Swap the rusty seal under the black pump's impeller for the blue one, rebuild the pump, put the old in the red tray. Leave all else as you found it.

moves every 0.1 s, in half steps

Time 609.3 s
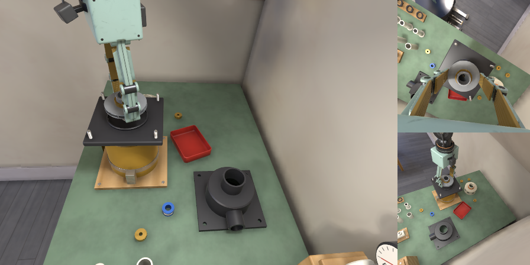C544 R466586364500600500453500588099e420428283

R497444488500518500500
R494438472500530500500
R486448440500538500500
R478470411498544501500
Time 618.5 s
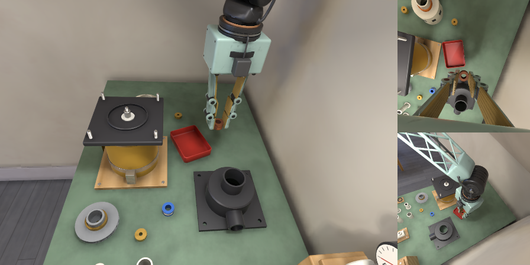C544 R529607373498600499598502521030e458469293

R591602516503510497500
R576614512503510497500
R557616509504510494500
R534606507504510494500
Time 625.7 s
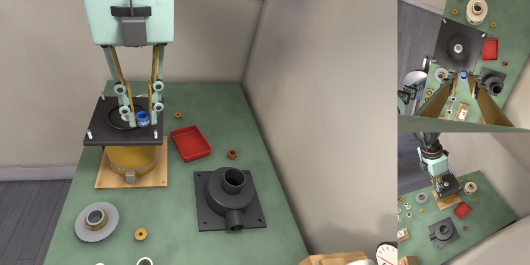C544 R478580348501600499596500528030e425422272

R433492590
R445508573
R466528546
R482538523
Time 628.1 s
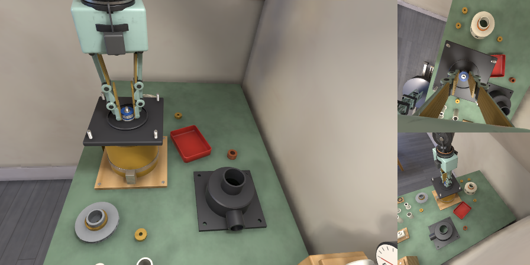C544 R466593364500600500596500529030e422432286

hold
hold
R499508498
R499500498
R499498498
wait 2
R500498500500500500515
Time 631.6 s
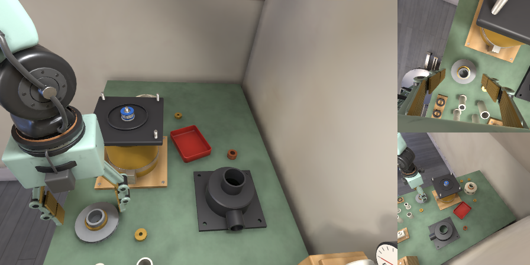C544 R454627313500600500596500529118e431431280

hold
hold
hold
R500518500
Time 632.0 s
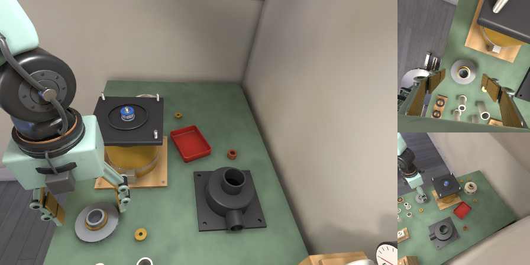C544 R454627313500600500596500529118e431432281

R499538498
R500552500
R500550500
R500542500
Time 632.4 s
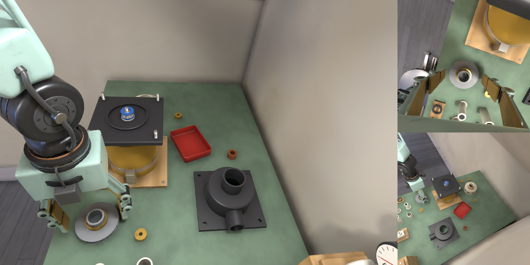C544 R453638313500600500596500529118e434439286

R500532500
R499516498
hold
R500500500
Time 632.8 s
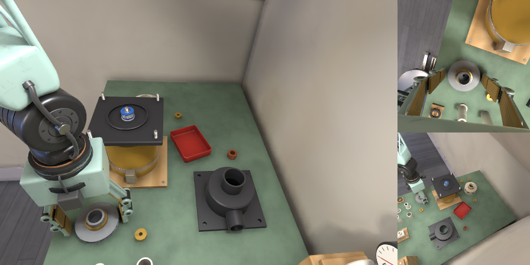C544 R453641313500600500596500529118e436442288

hold
R500500500500500500460
R500500500500500500460
R500500500500500500460
R500500500500500500460
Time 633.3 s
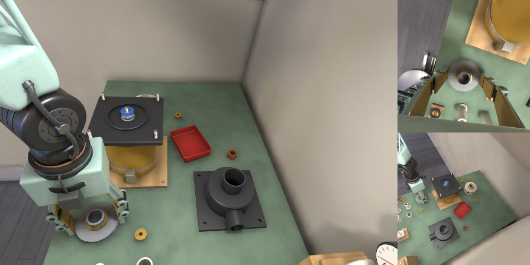C544 R453641313500600500596500529097e436442288

R500500500500500500490
R500500500500500500490
R500500500500500500490
hold
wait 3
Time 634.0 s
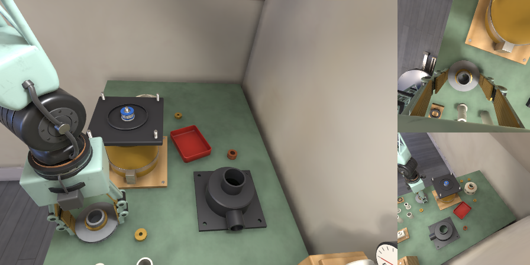C544 R453641313500600500596500529097e436442288

R500476500500492500500
R500450500500480500500
R501416502500460500500
R502398504498444501500
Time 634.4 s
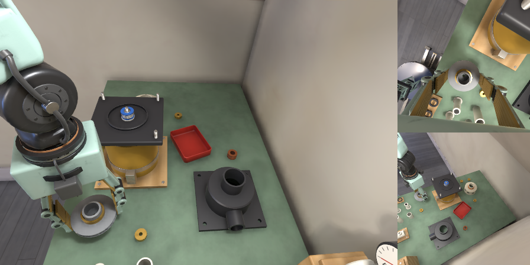C544 R453631313501600501591499542097e432434283

R501382508498432501500
R503376512498428501500
R504378518498426501500
R506378524498424501500
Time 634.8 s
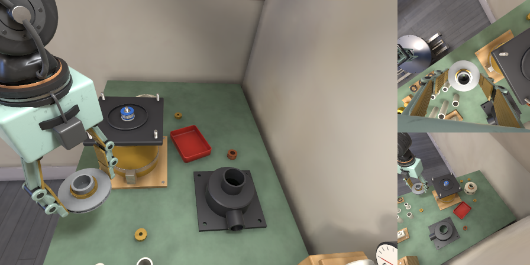C544 R454604316500600500553499585097e422418269

R508384538498424501500
R512394552498428501500
R516416570500430500500
R521438585500434500500
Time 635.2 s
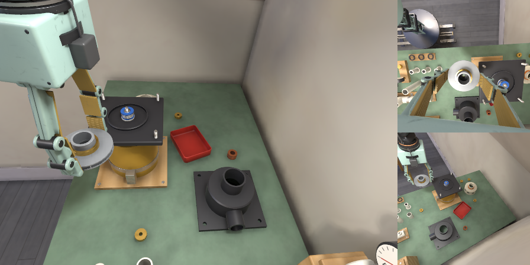C544 R457583327500600500504500600097e414410262

R526456600501432502500
R528466615501428502500
R528474621503426501500
R527486617504428498500
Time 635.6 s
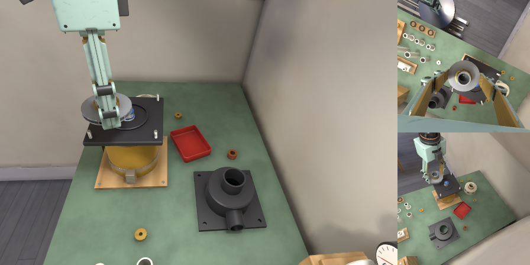C544 R463576350499600498454502589097e416417271

R526506600505438498500
R517524578506448499500
R510540546506464499500
R505546520505476498500
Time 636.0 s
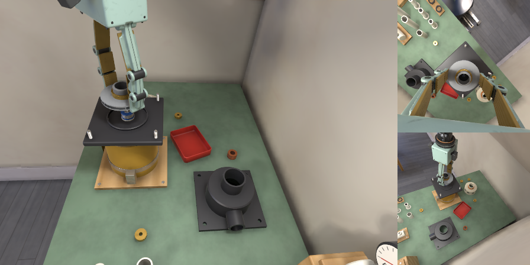C544 R466581363499600498428501569097e419426281

R502534505
R500514500502496499500
hold
hold
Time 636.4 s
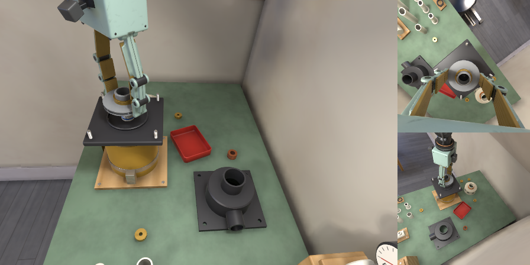C544 R466584363500600500425500566097e420427282

R501512502
R501522502
R501524502
R500516500
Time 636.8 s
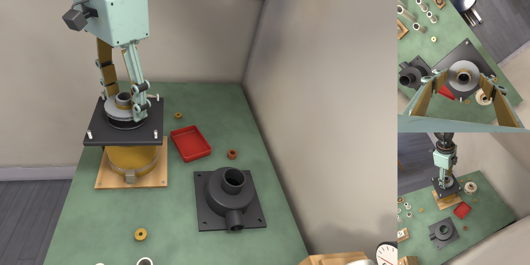C544 R466588364500600500425500566097e421429284

R500506500
hold
hold
R500506500500534500500
R500506500500568500500
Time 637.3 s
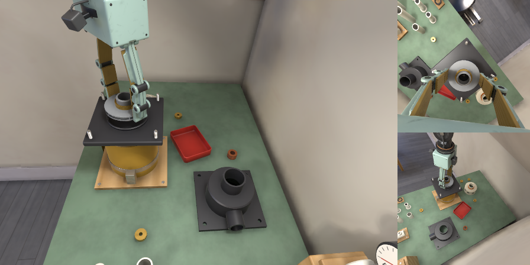C544 R466588364500600500431500572097e421429284

R500506500500586500500
R500506500500586500500
R500506500500586500500
R500506500500584500500
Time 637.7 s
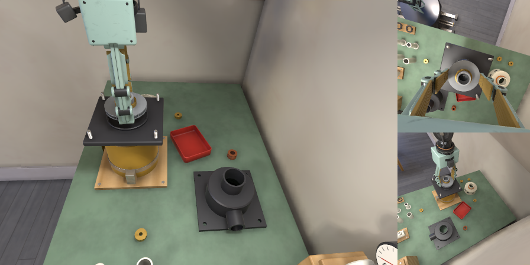C544 R466588364500600500485500599097e421429284

R500506500500586500500
R500504500500586500500
R500504500500586500500
R500504500500584500500
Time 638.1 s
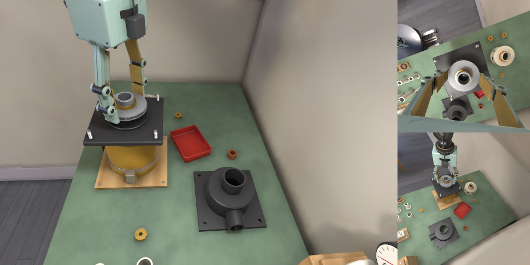C544 R466588364500600500544500590097e421429284

R500504500500584500500
R500504500500586500500
R500504500500586500500
R500504500500586500500
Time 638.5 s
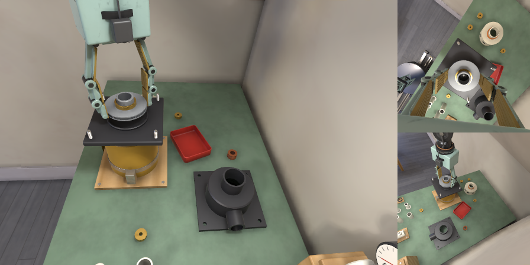C544 R466588363500600500588500548097e421429284

R500504500500586500500
R500504500500584500500
R501504502500584500500
R501504502500586500500
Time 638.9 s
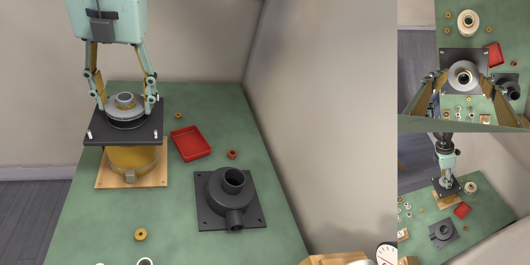C544 R466588363500600500599500490097e421429284

R501504502500586500500
R501504502500584500500
R501504502500584500500
R501504502500584500500
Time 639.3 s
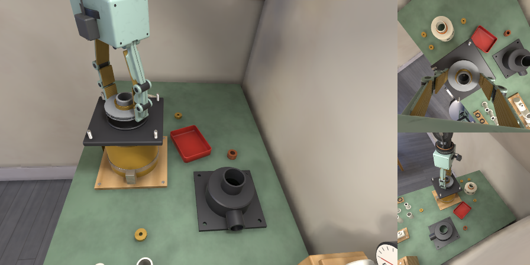C544 R466588363500600500576500435097e421429284

R501502502500586500500
R501502502500586500500
R501502502500586500500
R501502502500586500500
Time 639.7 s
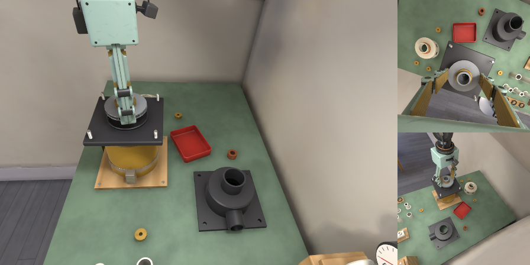C544 R466588364500600500524500403097e421429284

R501502502500586500500
R501502502500586500500
R501502502500584500500
R501502502500584500500
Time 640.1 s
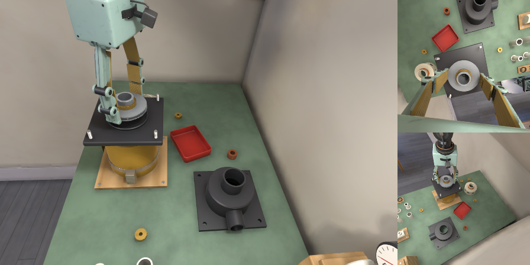C544 R466588364500600500464500407097e421429284

R501502502500586500500
R501502502500586500500
R501502502500584500500
R500502500500584500500
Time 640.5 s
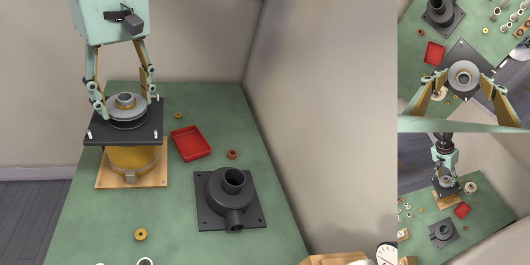C544 R466588364500600500421500438097e421429284

R500502500500586500500
R500502500500586500500
R500502500500586500500
R500500500500584500500
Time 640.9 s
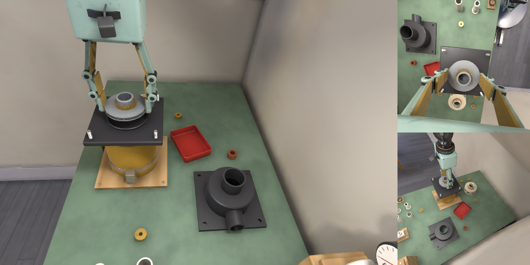C544 R466588364500600500400500502097e421429284

R500500500500562500500
R500500500500530500500
hold
hold
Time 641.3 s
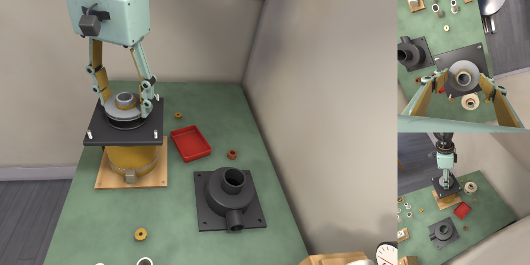C544 R466588364500600500405500530097e421429284

R500500500500500500512
R500502500
hold
hold
hold
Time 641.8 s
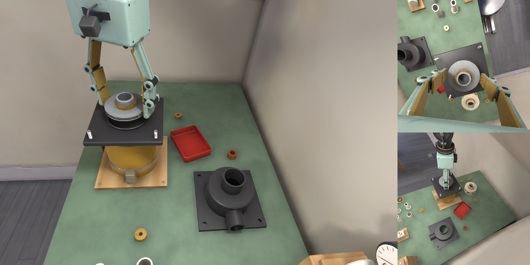C544 R466589364500600500405500531109e421429284

R500500500500478500500
R500500500500446500500
R500500500500424500500
R500500500500418500500
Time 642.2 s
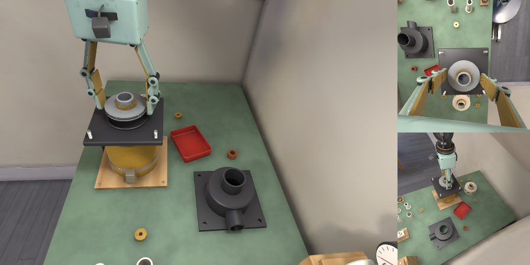C544 R466589364500600500400500499109e421429284

R500500500500416500500
R500500500500416500500
R500498500500416500500
R500500500500418500500
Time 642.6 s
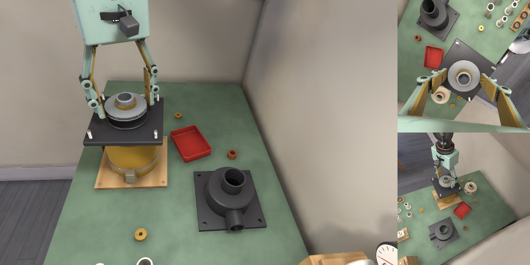C544 R466589364500600500419500442109e421429284

R500500500500418500500
R500500500500418500500
R500500500500416500500
R500500500500416500500
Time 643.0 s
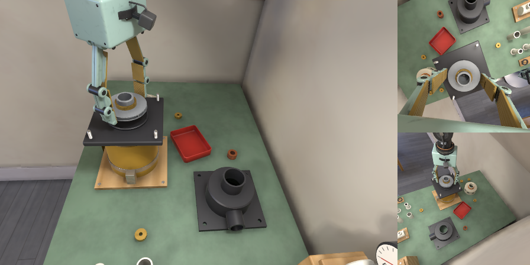C544 R466589364500600500466500406109e421429284

R500500500500418500500
R500500500500418500500
R500500500500416500500
R500500500500416500500
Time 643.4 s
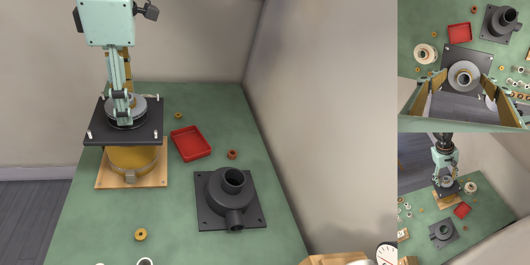C544 R466589364500600500518500402109e421429284

R500500500500418500500
R500500500500418500500
R500500500500416500500
R500500500499416498500
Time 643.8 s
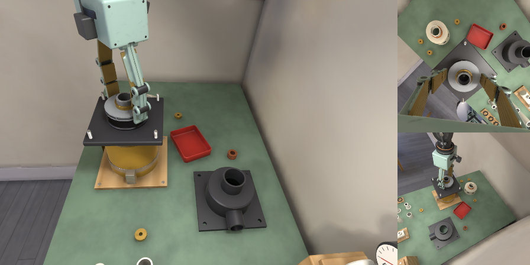C544 R466589364500600500576501435109e421429284

R500500500499416498500
R500500500500418500500
R502500499500416500500
R502500499500416500500
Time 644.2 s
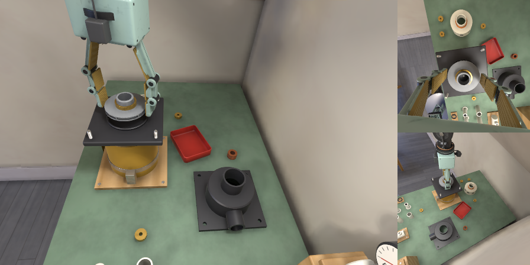C544 R466589364500600500599500490109e421429284

R498500501500416500500
R500500500500418500500
R500500500500418500500
R500500500500418500500
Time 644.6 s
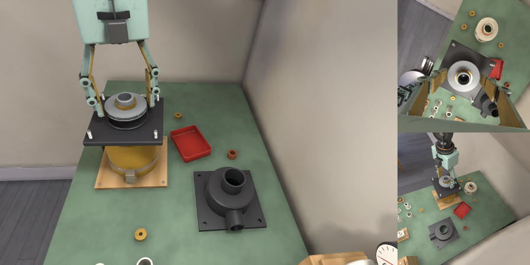C544 R466589364500600500587500548109e421429284

R500500500500422500500
R500500500500450500500
hold
hold
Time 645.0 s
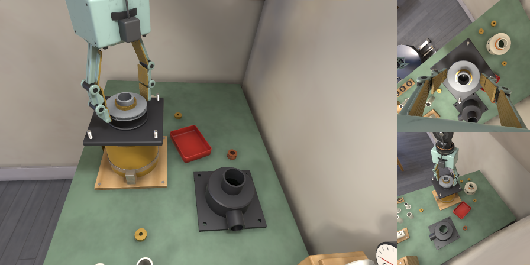C544 R466589364500600500564500577109e421429284

R500500500500502500460
R500500500500500500460
R500500500500500500460
hold
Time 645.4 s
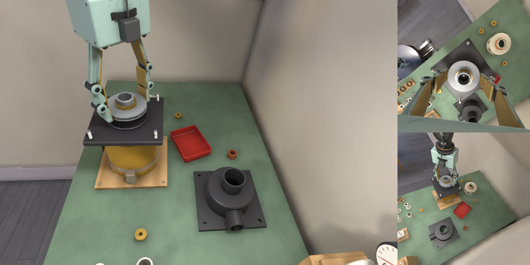C544 R466589364500600500564500577099e421429284

R500500500500500500460
R500500500500500500490
R500500500500500500490
R500500500500500500490
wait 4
R500500500500536500500
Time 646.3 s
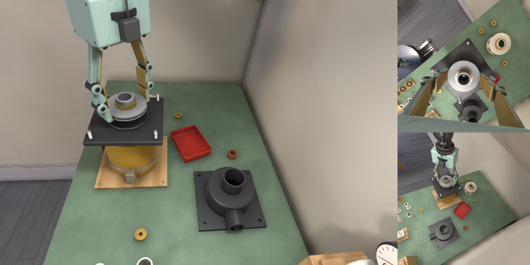C544 R466589364500600500565500576098e421429284

R500500500500570500500
R500500500500586500500
R500500500500586500500
R500500500500586500500
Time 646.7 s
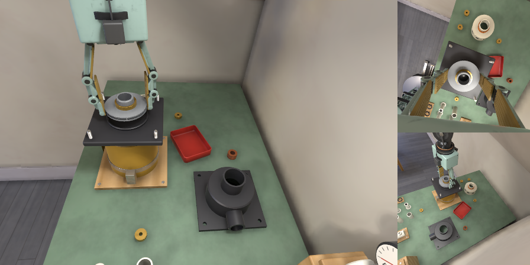C544 R466589364500600500597500524098e421429284

R500500500500584500500
R500500500500584500500
R500500500500584500500
R500500500500582500500
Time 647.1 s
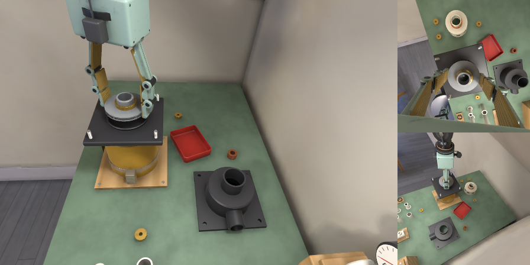C544 R466589364500600500596500471098e421429284

R500500500500582500500
R500500500500584500500
R500500500500586500500
R500500500500584500500
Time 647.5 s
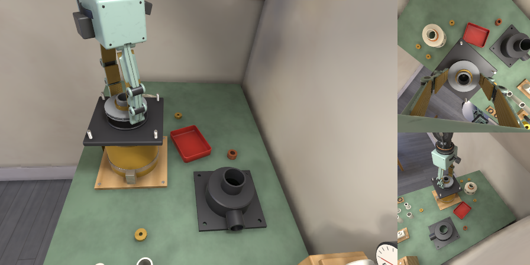C544 R466589364500600500556500417098e421429284

R500500500500584500500
R500500500500584500500
R500500500500586500500
R500500500500586500500
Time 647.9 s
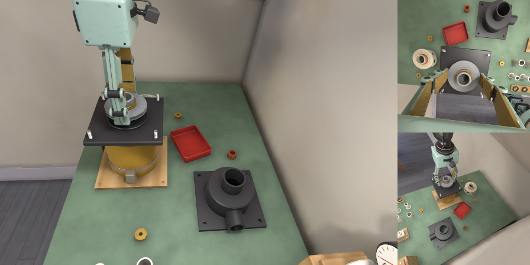C544 R466589364500600500498500400098e421429284

R500500500500586500500
R500500500500586500500
R500500500500586500500
R500500500500586500500
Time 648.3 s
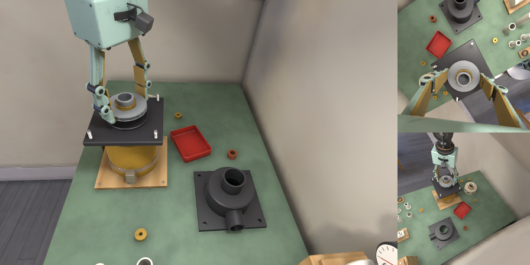C544 R466589364500600500439500420098e421429284

R500500500500586500500
R500500500500586500500
R500500500500586500500
R501500502500586500500
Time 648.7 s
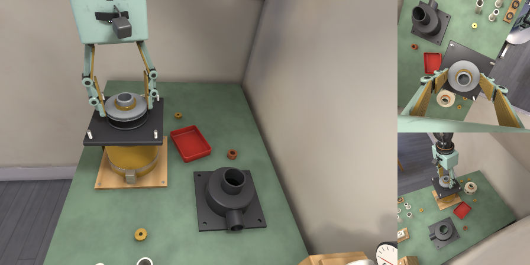C544 R466589364500600500404500471098e421429284

R501500502500586500500
R501500502500586500500
R500500500500578500500
R501500502500548500500
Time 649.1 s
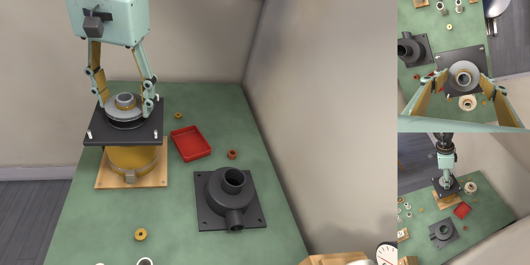C544 R466589364500600500404500528098e421429284

R501500502500518500500
hold
hold
R501500502500498500510
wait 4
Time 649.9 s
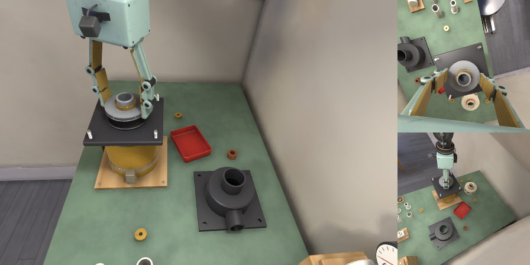C544 R466589364500600500405500531098e421429284

hold
hold
hold
R499500498500492500500
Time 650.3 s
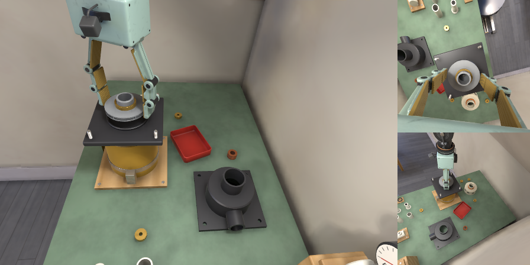C544 R466589364500600500405500530109e421430285

R500500500500464500500
R500500500500434500500
R500500500500418500500
R500500500500416500500
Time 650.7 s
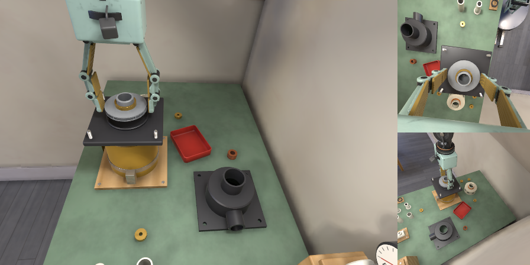C544 R466589364500600500401500484109e421429284

R500500500500416500500
R500500500500416500500
R500500500500416500500
R500500500500416500500
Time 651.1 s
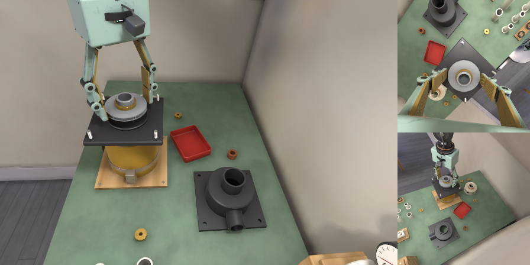C544 R466589364500600500428500430109e421429284

R500500500500418500500
R500500500500418500500
R500500500500416500500
R499500498500416500500
